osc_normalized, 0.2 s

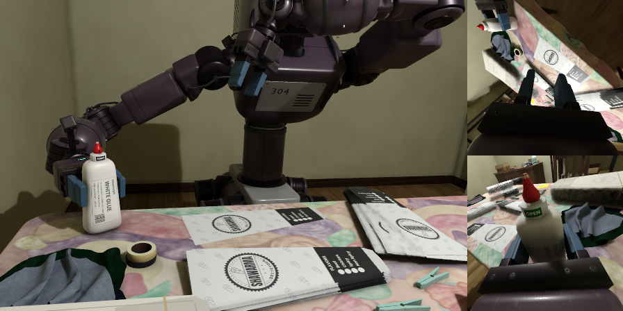R 685 -503 77, 85 52 -9, 52 -85 0, 58. L 575 -227 258, 21 -38 -90, -31 85 -43, 36. Camera 1293 -405 313, -94 21 -27, 21 98 5

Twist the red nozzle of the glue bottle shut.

[0.000, -0.001, -0.025, 0.000, 0.000, 0.000, -0.17, 0.000, 0.000, 0.000, 0.000, 0.000, 0.000, 0.24]
